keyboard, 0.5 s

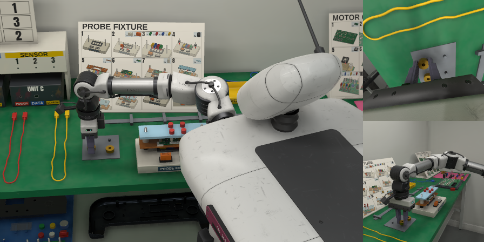R -240 1174 1442, 0 100 0, -12 0 99, 24. Camera 1205, 2 60 80, 100 -3 0

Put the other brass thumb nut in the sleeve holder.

> d2 w2 x6
